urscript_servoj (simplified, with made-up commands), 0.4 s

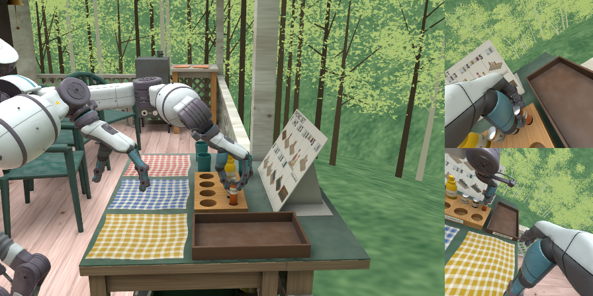R joints 123 48 -68 125 63 -96 70, 683 -119 198, 0 0 -100, 100 0 0, 119, tips 21 -14 152, 30 130 154, 6 130 155. L joints 131 33 -93 85 58 -79 74, 938 134 114, 2 0 -100, -95 -32 -2, 17, tips 21 -39 153, 34 -75 155, 9 -77 154. Torso joints 284. Base. Camera 1215 -1056 633, -24 92 -31, 97 26 1
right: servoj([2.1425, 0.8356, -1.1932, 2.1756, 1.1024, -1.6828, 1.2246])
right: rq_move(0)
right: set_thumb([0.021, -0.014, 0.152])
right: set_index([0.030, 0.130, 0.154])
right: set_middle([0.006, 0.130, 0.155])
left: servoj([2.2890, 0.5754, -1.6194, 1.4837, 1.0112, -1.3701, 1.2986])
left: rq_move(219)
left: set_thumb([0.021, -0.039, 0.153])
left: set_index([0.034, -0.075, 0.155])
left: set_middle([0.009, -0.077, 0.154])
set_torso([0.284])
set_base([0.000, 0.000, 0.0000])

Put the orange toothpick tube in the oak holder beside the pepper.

left: servoj([2.2762, 0.5760, -1.6206, 1.4850, 1.0003, -1.3630, 1.3042])
left: rq_move(252)
left: set_thumb([0.022, -0.051, 0.150])
left: set_index([0.033, -0.069, 0.153])
left: set_middle([0.008, -0.071, 0.151])
